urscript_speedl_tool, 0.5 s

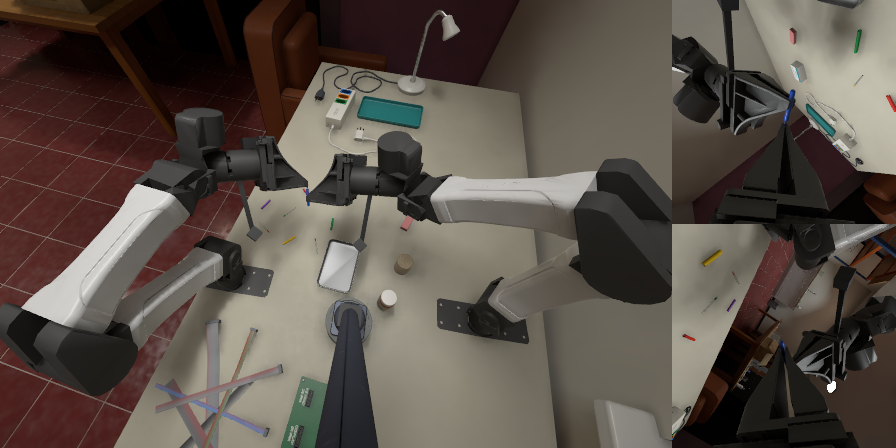R -52 460 321, -95 20 22, -30 -71 -64, 5. L -71 437 343, 87 33 36, -49 67 56, 2. Camera 1388, 0 87 49, 100 0 0

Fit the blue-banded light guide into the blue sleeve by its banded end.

speedl(in_tool([0.000, 0.000, 0.000, 0.00, 0.00, 0.00]), a=5) # right
rq_move(255) # right
speedl(in_tool([-0.008, 0.002, -0.009, 0.00, 0.01, -0.02]), a=5) # left
rq_move(154) # left
